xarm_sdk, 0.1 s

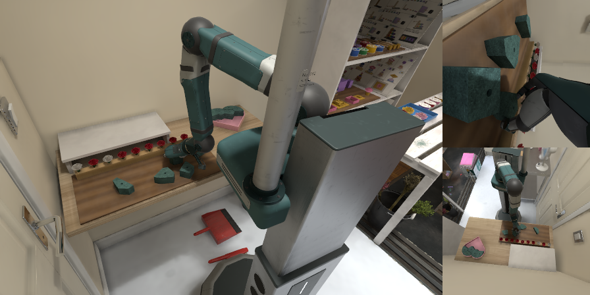R 477 230 46, 66 -19 -73, 28 96 0, 34, tips 15 11 125, 15 78 125, 6 43 74. Base. Camera -331 417 734, 70 -36 -61, -41 -91 6
arm.set_servo_cartesian([477.4, 229.6, 45.9, -179.9, 43.5, 163.7])
arm.set_gripper_position(304)
arm.move_thumb(14.9, 11.4, 124.8)
arm.move_index(14.8, 78.2, 125.5)
arm.move_middle(6.5, 43.1, 73.7)
base.move(0.0, 0.0, 0.0)

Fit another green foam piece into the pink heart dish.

arm.set_servo_cartesian([477.9, 229.5, 45.3, -180.1, 41.4, 162.1])
arm.set_gripper_position(273)
arm.move_thumb(14.9, 14.4, 124.8)
arm.move_index(14.8, 75.2, 125.5)
arm.move_middle(6.5, 43.1, 70.7)
